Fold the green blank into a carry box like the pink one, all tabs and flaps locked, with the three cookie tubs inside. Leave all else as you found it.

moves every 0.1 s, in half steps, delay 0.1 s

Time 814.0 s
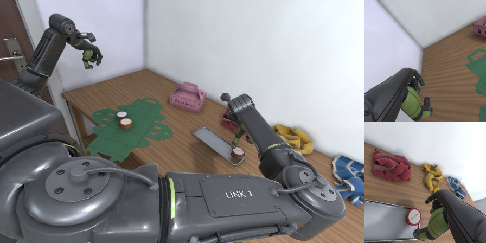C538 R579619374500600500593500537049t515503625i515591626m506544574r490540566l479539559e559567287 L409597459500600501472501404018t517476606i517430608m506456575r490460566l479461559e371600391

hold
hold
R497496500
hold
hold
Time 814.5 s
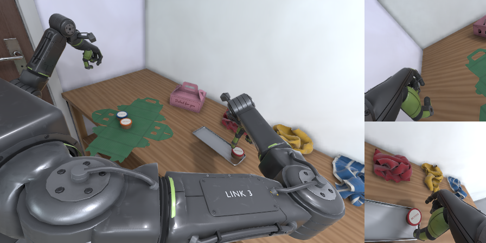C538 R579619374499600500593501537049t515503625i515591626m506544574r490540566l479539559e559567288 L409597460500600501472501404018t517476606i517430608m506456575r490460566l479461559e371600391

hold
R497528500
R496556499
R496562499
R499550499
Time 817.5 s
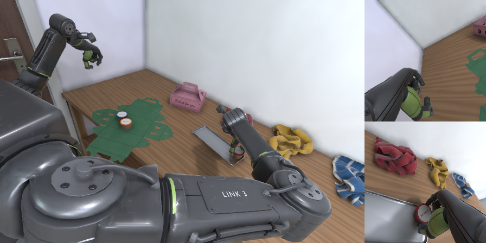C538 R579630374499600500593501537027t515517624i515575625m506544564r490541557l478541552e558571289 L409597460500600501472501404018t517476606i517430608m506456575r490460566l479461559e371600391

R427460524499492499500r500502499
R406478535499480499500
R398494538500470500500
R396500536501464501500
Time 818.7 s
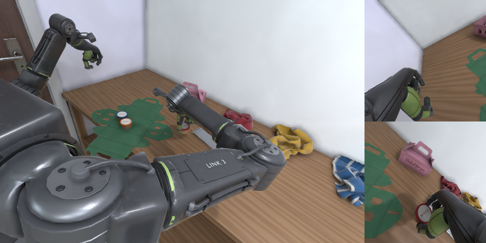C538 R522622395500600500556500583027t515517624i515575625m506545563r490543556l478542551e550572312 L409597460500600501472501404018t517476606i517430608m506456575r490460566l479461559e371600391

R396500536501464501500
R399500536501464501500
R399502536501466501500
R398502535501470501500
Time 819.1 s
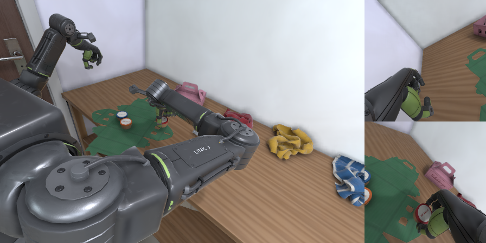C538 R499623404500600499532500595027t515517624i515575625m506545563r490543556l478542551e541573324 L409597460500600501472501404018t517476606i517430608m506456575r490460566l479461559e371600391

R403506532501478501500
R428526523500488500500
R456546514
R482544505503500500500
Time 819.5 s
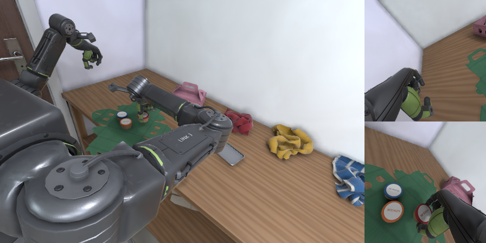C538 R475626412500600499511501599027t515517624i515575625m506545563r490543556l478542551e529575335 L409597460500600501472501404018t517476606i517430608m506456575r490460566l479461559e371600391

R497528500t501509499i501492499
R503514497t500503500i500497500
Rt500499500i500501500
Rt500497500i500503500
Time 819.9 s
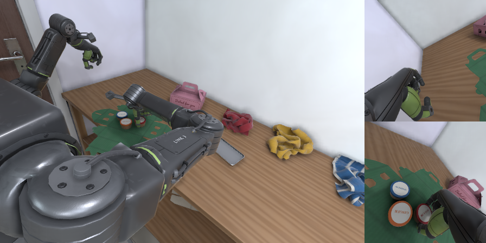C538 R473634413500600500511500599028t515517624i515575625m506545563r490543556l478542551e527578336 L409597460500600501472501404018t517476606i517430608m506456575r490460566l479461559e371600391

Rt500495500i500505500
Rt500490500i500511500m500499505r500498504l500499501
Rt500492500i500509500m500498507r500499503l501498505
Rt500495500m500499509r500498507l500499504
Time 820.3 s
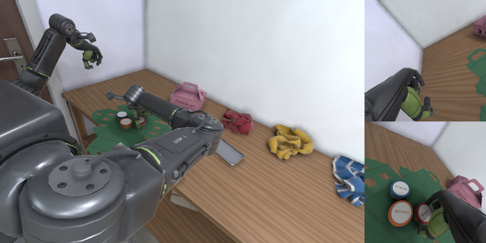C538 R473634413500600500511500599036t515512624i515581625m506544564r490543556l478541551e527579336 L409597460500600501472501404018t517476606i517430608m506456575r490460566l479461559e371600391

Rm500500506r500499504l500499503
Rm500501504r500500504l500500502
Rr500500502
Rr500500502l501500502
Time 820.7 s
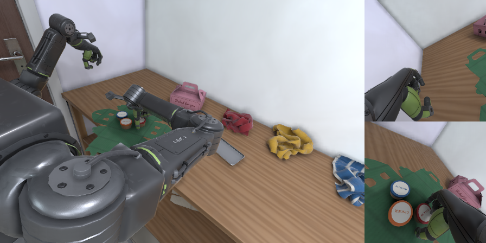C538 R473634413500600500511500599043t515507624i515587625m506544573r490541563l478540556e527579336 L409597460500600501472501404018t517476606i517430608m506456575r490460566l479461559e371600391

Rm500500501r500500502
Rr500500502l500500502
Rr500499501
Rr500499501
hold
Rl501499501
R501498496
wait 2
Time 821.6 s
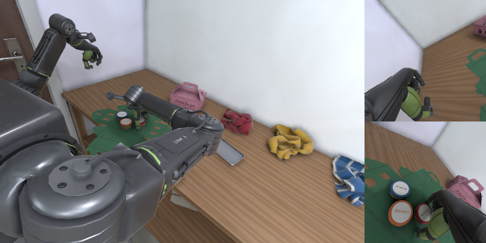C538 R473634413500600500511500599043t515507624i515587625m506544574r490540566l479539560e527579336 L409597460500600501472501404018t517476606i517430608m506456575r490460566l479461559e371600391

R501498499
hold
R500492497 L517500500
R500480497 L542504502
R501468499 L568506507501500499500
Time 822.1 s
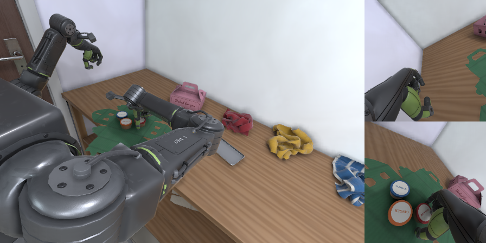C538 R473634413500600500511500599043t515507624i515587625m506544574r490540566l479539560e527578336 L410598460500600501472501404018t517476606i517430608m506456575r490460566l479461559e372600392

R503460497 L585508509
R503458497t500512500i500487500 L596512509
R501464496 L599512509
R507476490499500504500t500512500i500488500 L598510510503500500500
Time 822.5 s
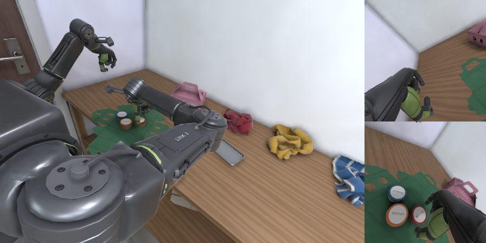C538 R473627413500600500511500599043t515507624i515587625m506544574r490540566l479539560e528574336 L425600462501600501472501404018t517476606i517430608m506456575r490460566l479461559e383599394

R518490478500500511500t500509500i500489500 L598510510
R528500471502498518500t500508500i500495500e540522458 L599512509
R532508464502498527500t500507500i500495500 L598512508
R532512464501498531500t500503500i500497500 L594524509
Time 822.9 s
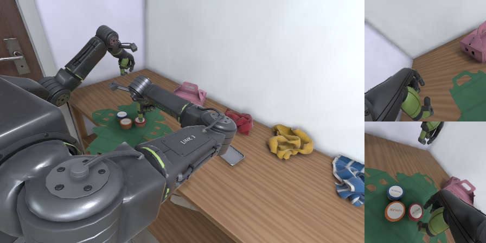C538 R477623409492600500511500599019t515523624i515569625m506544574r490540566l479539560e534575331 L450604466500600502472502404018t517476606i517430608m506456575r490460566l479461559e398595395

R530510468499500533500t501500500i500499500 L584542511504500498500
R525510474501500534500t501503499i501495499m500500499r500500499l500500499 L568560510
R521510478502498532500t500502500i500499500m500500501r499500500l500501500 L551576507
R518506481502498532500t500503499i501496499m500500499r500500499 L538584506
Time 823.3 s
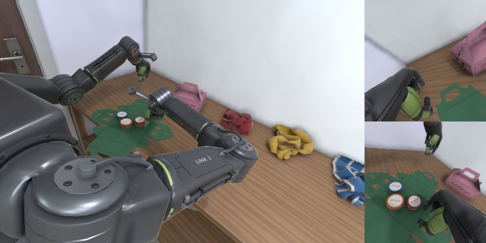C538 R483626403468595501510503599014t515526624i515567625m506544574r490540566l479539560e543581318 L468613468500600503472503404018t517476606i517430608m506456575r490460566l479461559e411591393

R514504486502498532500t500506499i501493499m500500498r500500498l500501498 L530580506
R508502491501500525500t500498500i500501500m499500500r500500501l500499500 L521562504
R504500496t500501500i500499500m500500501r500500501l500499500 L514542502
Rt500497501i499505501 L507524501501498499500
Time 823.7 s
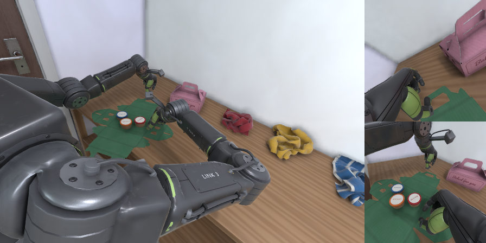C538 R485627400448585501508504600007t516530623i516562624m506544572r490540565l479540558e547584309 L476630470500600503472503404018t517476606i517430608m506456575r490460566l479461559e417592390

Rt500499501 L501508499
L499500499501500499500
hold
L497498497
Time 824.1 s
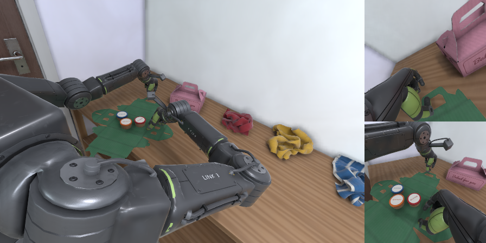C538 R485627400447585501508504600012t515528624i515566625m506544574r490540566l478539559e547585309 L478634470501600504473504404018t517476606i517430608m506456575r490460566l479461559e418591389

hold
hold
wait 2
R496498499 L496496499
hold
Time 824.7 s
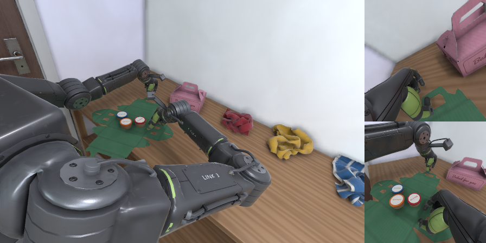C538 R485627400447585501508504600012t515528625i515566625m506544574r490540566l478539559e547584309 L477634470501600504473504404018t517476606i517430608m506456575r490460566l479461559e418592389

hold
hold
R494514500 L496510499
R493528502 L494522497
R494530500 L494528497
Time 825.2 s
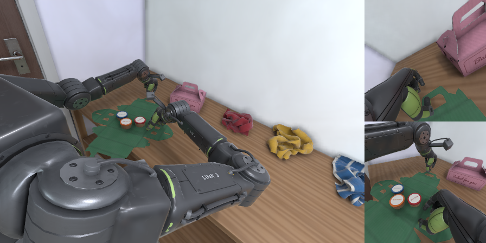C538 R485629400447585501508504600012t515528625i515566625m506544574r490540566l478539559e547585309 L477635470501600504472504404018t517476606i517430608m506456575r490460566l479461559e417592389

R497524500 L497524497
R497520500 L498520496
R499512499 L499512499
L499504499
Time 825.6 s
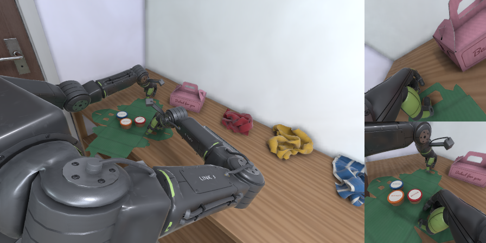C538 R484635400447585501508504600012t515528625i515566625m506544574r490540566l478539559e545588309 L477641470501600504473504404018t517476606i517430608m506456575r490460566l479461559e417594388

R498504496
hold
Ri499501500
hold
L499500499
hold
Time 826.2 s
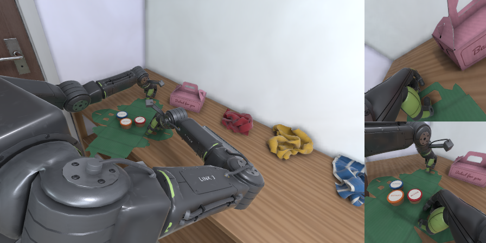C538 R484635400447585502508503600012t515527625i515566625m506544574r490540566l478539559e545588309 L477642470501600504473504404018t517476606i517430608m506456575r490460566l479461559e418594388

L499500499
L499502499
Ri499501501
hold
Lt500501501
Ri499501500
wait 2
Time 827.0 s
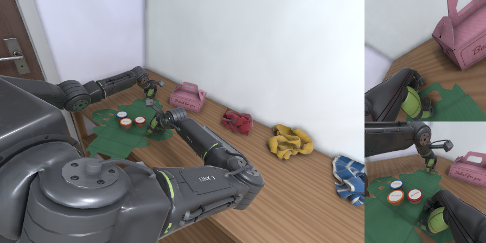C538 R484635400447585502508503600012t515527625i515566625m507544574r490540566l478539559e545588309 L477642470501600504472504404018t517476606i517430608m506456575r490460566l479461559e418593388

Lt500495501i500505500
Lt500495500
Lt501495500i501505500
Li501505500
Li501505500
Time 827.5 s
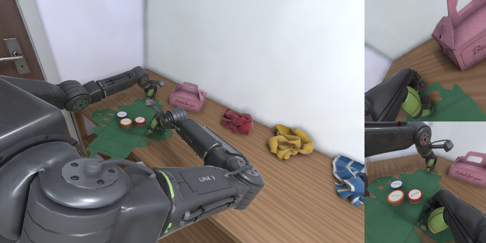C538 R484635400447585502508503600012t515527625i515566625m507544574r490540566l478539559e545588309 L477642470501600504472504404011t517472606i518435608m506456575r490460566l479461559e418593388

Lt500499500i500505500
Ri499502500 Lt500497500i500505499
Lt500496500i500505499
Lt500496500i500501499
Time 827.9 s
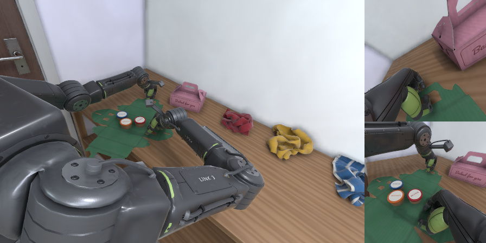C538 R484635400447585502508503600012t515527625i515566625m507544574r490540566l478539559e545588309 L477642470501600504472504404007t517470606i518439608m506457575r490460566l479461559e418593388

L497502497t500496501
R500504497 Lt501500500i500502499
Lt501496498i501508497m500500497r500499498l500500498
Lt501493496i502511495r500500497l501500497
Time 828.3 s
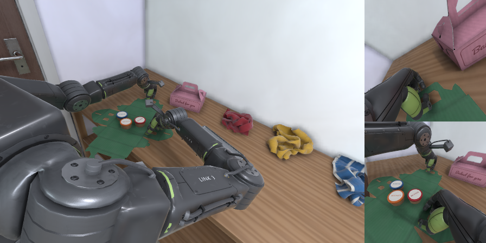C538 R484635400447585502508503600012t515527625i515566625m507544574r490540566l478539559e545588309 L477642470501600504472504404004t517467606i518440608m506457575r490460566l479461559e418593388

L497504497t500496498i501507497m500500497r500500497
Li501504498m500500497r500500497l501499497
L497500500t501496500i500501501m500500497
Lt501496500i500502501m500500497r500499498
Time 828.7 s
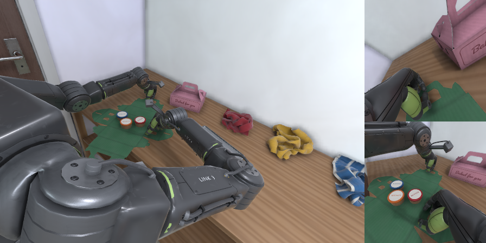C538 R484635400447585502508503600013t515527625i515567625m507544574r490540566l478539559e545588309 L477642470501600504473504404000t518465604i519447605m506456570r490460562l479460556e418594388

Lt500495499i500503500r500499498l500500499
Lt501494498i501504499m500499498
Lt501493497i501504499r500499498l500500499
Lt501492497i501504499m500499498l500499499
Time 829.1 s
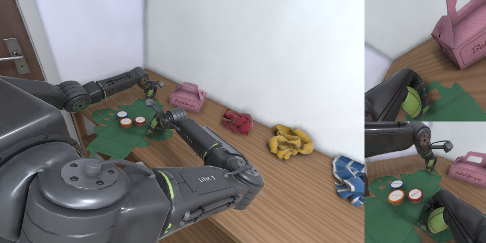C538 R484635400447585502508503600013t515527625i515567625m507544574r490540566l478539559e545588309 L477642470501600504472504404000t518463605i520450605m506456568r490459560l479460555e418594388

Lt500492497i500504499r500499498l500499499
Ri500500501 L499498501499500501500i500503499
R500506497 L500494503496502502500t500499499i499495501m500501503r500500502l500500501
L502490504496502502500t500508502i498484502m500501507r500501505
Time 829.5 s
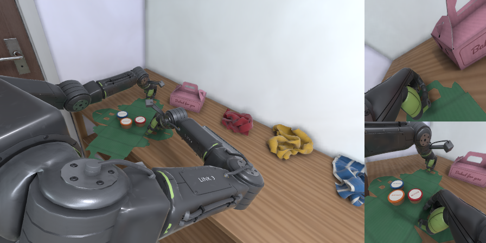C538 R484635400447585502508503600013t515527625i515567626m507544574r490540566l478539559e545588309 L477642470500600503472503404000t518462605i520451605m506455566r490458558l478459553e418593388

R498508496i499500500 L503486506496502502500t499513501i497480502m500500505r500501503l501502504
Ri499500500 L503486503496502502500t499513502i497482502m500499504r500500502
Li498492501m500500502r500500502l500501503
Lt500503500i500498500m500501503l500500502
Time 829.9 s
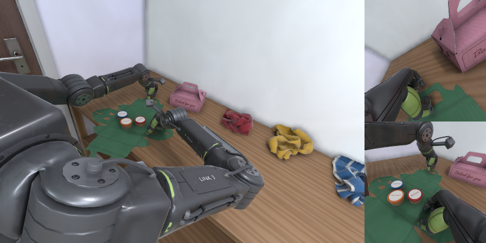C538 R484635401447585502508503600012t515527625i515566626m507544574r490540566l478539559e545588309 L478641471499600499471499404017t517475607i517431608m506456572r490459563l479461557e421588390

Lr500500502l500500502
L497500497m500500501r500500502
R498508496i499500499 L499502499
L499502499r500501501
L499502499
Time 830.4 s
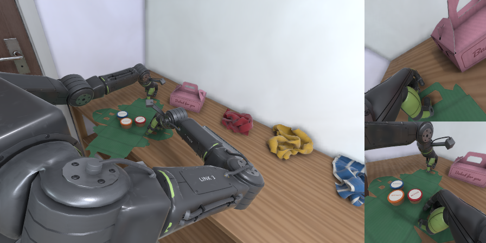C538 R484635401447585502508503600012t515527625i515566626m507544574r490540566l478539559e545588309 L478641470499600499471499404018t517476607i517430608m506457574r490459565l479461559e421588389

L497504497
hold
Ri499500500
hold
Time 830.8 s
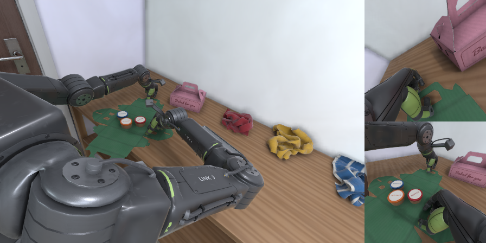C538 R484635401447585502508503600012t515527625i515566625m507544574r490540566l478539559e545588309 L478642470499600499471499404018t517476607i517430607m506456574r490460566l479461559e421588389

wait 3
Ri499500501
hold
hold
Li499499501
hold
hold
L500500497
hold
L497502497
L497502497
Ri500500499
